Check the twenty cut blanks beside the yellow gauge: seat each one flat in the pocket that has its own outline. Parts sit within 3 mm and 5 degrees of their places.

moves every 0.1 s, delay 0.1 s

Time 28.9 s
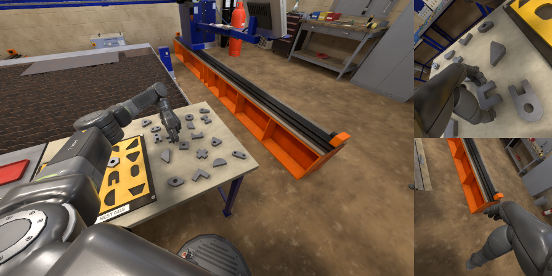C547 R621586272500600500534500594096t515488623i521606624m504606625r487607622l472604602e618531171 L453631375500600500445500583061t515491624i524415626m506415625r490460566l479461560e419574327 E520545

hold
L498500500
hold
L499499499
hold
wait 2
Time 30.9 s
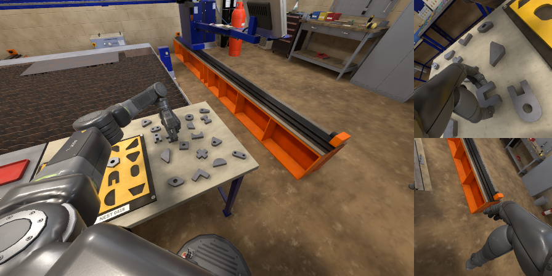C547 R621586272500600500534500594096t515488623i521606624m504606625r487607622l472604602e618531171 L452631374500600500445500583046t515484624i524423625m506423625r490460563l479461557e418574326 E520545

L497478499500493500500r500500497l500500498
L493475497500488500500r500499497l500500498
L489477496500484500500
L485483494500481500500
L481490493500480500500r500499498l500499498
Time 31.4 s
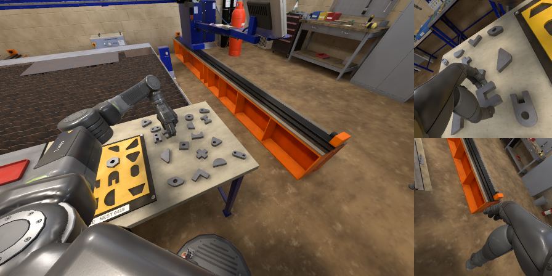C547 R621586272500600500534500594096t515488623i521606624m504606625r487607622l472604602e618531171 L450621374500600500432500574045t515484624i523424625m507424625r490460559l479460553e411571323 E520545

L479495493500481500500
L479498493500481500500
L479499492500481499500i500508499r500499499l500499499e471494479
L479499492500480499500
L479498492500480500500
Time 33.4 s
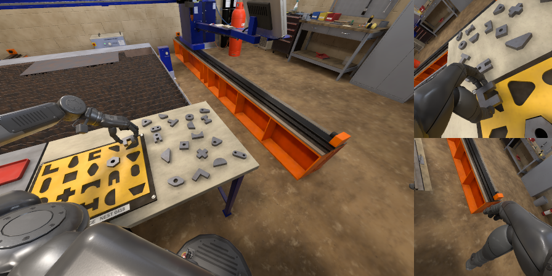C547 R621585272500600500534500594096t515488623i521606624m504606625r487607622l472604602e618531171 L406619359500600500417500445045t515484624i524424625m507424625r490456556l478458551e370550276 E520545

L480499493500480501500e497488481
L480498494500481501500
L480498493500481500500
L480498494500481500500
L480499493500481500500
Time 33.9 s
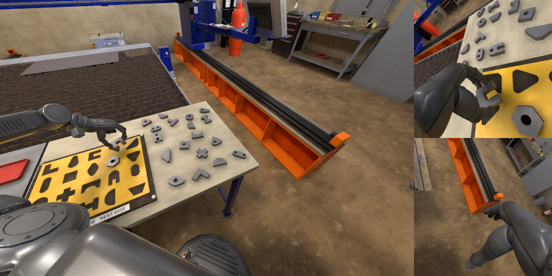C547 R621585272500600500534500594096t515488623i521606624m504606625r487607622l472604602e618531171 L395618355500600500442500419045t515484624i524424625m507424625r490456556l478458551e369543266 E520545

L480499493500481500500
L480499493500481501500
L480498494500481501500
L480498494500480500500
L480498494500480500500
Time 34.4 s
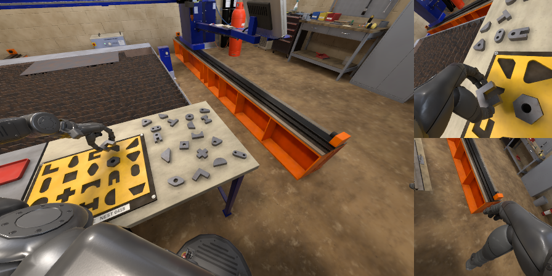C547 R621585272500600500534500594096t515488623i521606624m504606625r487607622l472604602e619531171 L384619351500600500473500404045t515484624i524424625m507424625r490456556l478458551e370534261 E520545

L480499493500481501500
L479499493500481501500
L481499494500481500500e516470516
L486500496500484500500e513478515
L490501496499485500500e504493505
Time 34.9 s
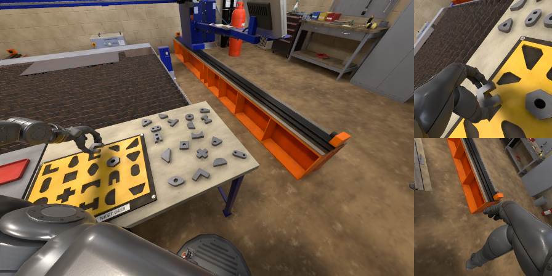C547 R621585272500600500534500594096t515488623i521606624m504606625r487607622l472604602e619531171 L373619348500600500507500400045t515484624i524424625m507424625r490456556l478458551e376520265 E520545

L491504497500485499500
L491507497500484500500
L492509498500485500500
L495510499500487501500
L498510500500491501500
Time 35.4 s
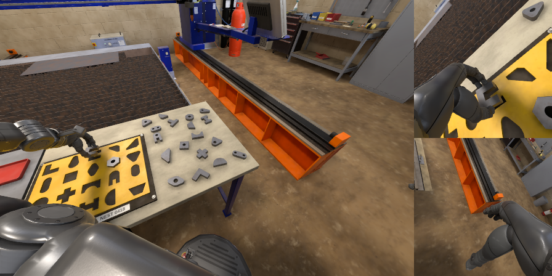C547 R621585272500600500534500594096t515488623i521606624m504606625r487607622l472604602e619531171 L368622346500600500533500406045t515484624i524424625m507424625r490456556l478458551e374524263 E520545

L501509501500495500500
L501505501
hold
L500499500
hold
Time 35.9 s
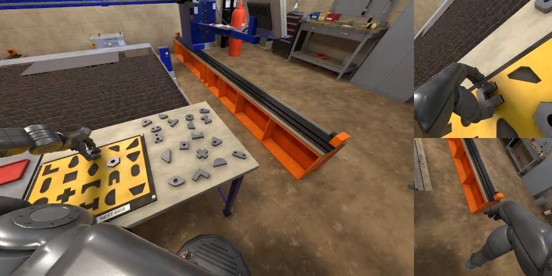C547 R621585272500600500534500594096t515488623i521606624m504606625r487607622l472604602e619531171 L367626346500600500542500409045t515484624i524424625m507424625r490456556l478458551e372529262 E520545

hold
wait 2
L502498501
hold
Lt502483498
hold
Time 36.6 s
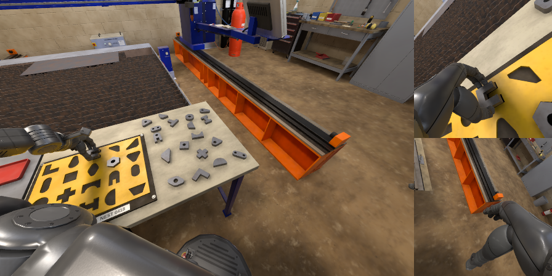C547 R621585272500600500534500594096t515488623i521606624m504606625r487607622l472604602e619531171 L367626346500600500542500409045t515484624i524424625m507424625r490456556l478458551e372529262 E520545

hold
L501499502
hold
L501500502
L501501501
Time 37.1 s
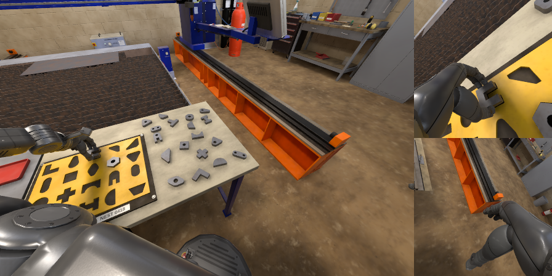C547 R621585272500600500534500594096t515488623i521606624m504606625r487607622l472604602e619531171 L368627346500600500542500409045t516484625i524424626m507424625r490456556l478458551e372529263 E520545

L501502501
L501502501
L501502501
L501501501
L501500501
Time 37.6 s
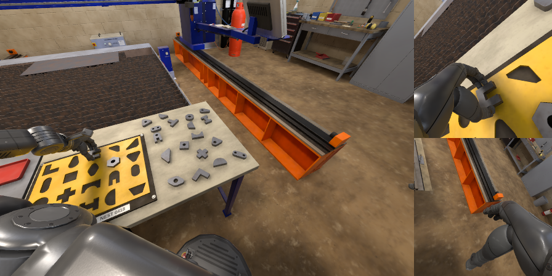C547 R621585272500600500534500594096t515488623i521606624m504606625r487607622l472604602e619531171 L367628346500600500542500409045t516484625i524424626m507424625r490456556l478458551e372531263 E520545

hold
hold
L501499500500501500500t500487498i499506499m499506499
Lt500496500i500502500m500502500
Lt500501500i500499500m500499500
L501497500t500501500i500499500m500499500
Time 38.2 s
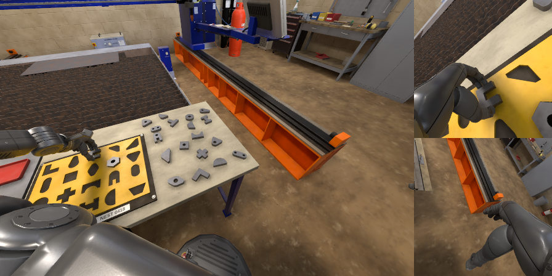C547 R621585272500600500534500594096t515488623i521606624m504606625r487607622l472604602e619531171 L367629346500600500541500409047t516485625i524423626m506424626r490456556l478458551e371531263 E520545

L501493501t500501500i500498500m500498500
L501489502t500502500i500498500m500498500
L503483504500502500500t500505500i500494500m500494500r500501501l500501501
L507478508500505500500t499508500i500491500m500491500r500501502
L514481518500508500500r500502506l500501504
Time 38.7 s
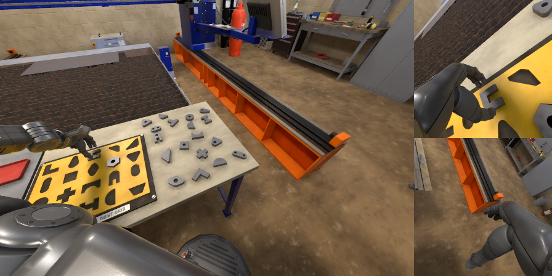C547 R621585272500600500534500594096t515488623i521606624m504606625r487607622l472604602e619531171 L368623347500600500539500408056t516489625i524418626m507419626r490457556l478459551e372528263 E520545

L520488528500510500500r500501504l501501504
L526495537500510500500t500501500r500502507l501501506
L530498542500510500500
L532500544500511500500r500501504l500501504
L532499544500511500500l500500502
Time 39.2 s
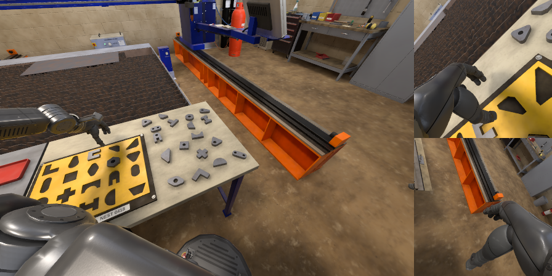C547 R621585272500600500534500594096t515488623i521606624m504606625r487607622l472604602e619531171 L380619364500600500523500403066t515494625i524413626m507413626r490460565l479461558e373531271 E520545

L532499544500511500500
L532499544500511500500
L533500545501511500500
L531500544501510501500
L529500540501510501500
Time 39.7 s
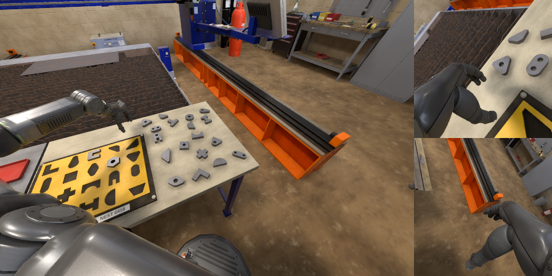C547 R621585272500600500534500594096t515488623i521606624m504606625r487607622l472604602e618531171 L397619386501600500503500400066t515494625i524413626m507413626r490460565l478461559e374558286 E520545

L526500535500510500500
L521503528500510500500
L517506522501510501500
L512509515501508501500
L508510510501506500500
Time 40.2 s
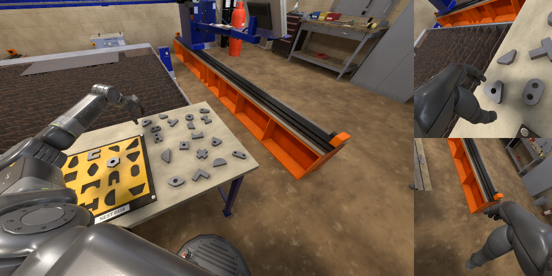C547 R621585272500600500534500594096t515488623i521606624m504606625r487607622l472604602e618531171 L407621401500600500485500401066t515494625i524413626m507413626r490460565l478461559e386578301 E520545

L504511505501504500500
L502509502
L500505501
L500501501500500500500
hold
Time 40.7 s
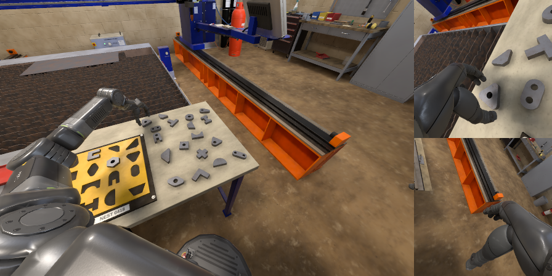C547 R621585272500600500534500594096t515488623i521606624m504606625r487607622l472604602e618531171 L409625404500600500480500402066t515494625i524413626m507413626r490460565l478461559e389581304 E520545

L501499500
hold
L500503500
L500511500
L501515500
L501512500
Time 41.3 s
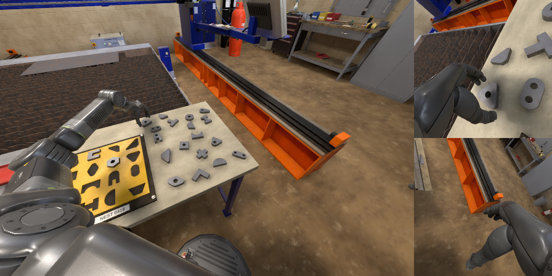C547 R621585272500600500534500594096t515488623i521606624m504606625r487607622l472604602e618531171 L409628404500600500480500402066t515494625i524413626m507413626r490460565l478461559e390581304 E520545

L500507500
hold
L500500500
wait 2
Li500502500m500503500
Lt500498500i500504500m500505500
hold
